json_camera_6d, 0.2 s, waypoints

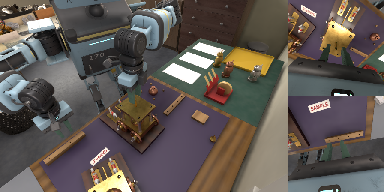R -308 140 608, 5 71 71, -65 56 -51, 26. L -33 1 578, 2 72 70, 45 -63 63, 35. Base. Camera 1399, -3 -71 -70
{"right": {"position": [-0.308, 0.140, 0.608], "rotation": [0.755, 0.438, -0.488, -0.654, 0.556, -0.513], "gripper": 0.026}, "left": {"position": [-0.033, 0.001, 0.578], "rotation": [-0.894, -0.296, 0.337, 0.448, -0.629, 0.635], "gripper": 0.035}, "base": [0.000, 0.000, 0.000]}

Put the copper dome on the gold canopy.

{"right": {"position": [-0.308, 0.140, 0.608], "rotation": [0.755, 0.438, -0.488, -0.654, 0.556, -0.513], "gripper": 0.026}, "left": {"position": [-0.029, -0.029, 0.571], "rotation": [-0.896, -0.309, 0.319, 0.444, -0.631, 0.636], "gripper": 0.035}, "base": [0.000, 0.000, 0.000]}
